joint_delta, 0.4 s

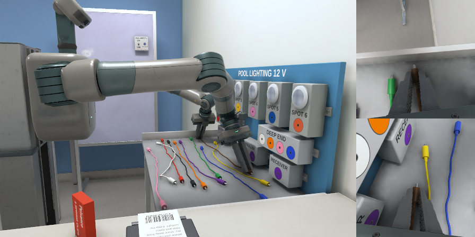R joints 97 9 -122 77 -99 84 -28, 718 -151 19, 19 -48 -86, -98 -17 -12, 14. L joints 90 35 -110 82 -106 94 -38, 680 382 17, -3 50 -86, 100 5 0, 14. Torso joints 645. Base. Camera 259 -982 388, 21 96 -18, 98 -21 0

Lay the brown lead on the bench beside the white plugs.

R539501503515530515492486 L532506511518518531495486 T499 B500500500
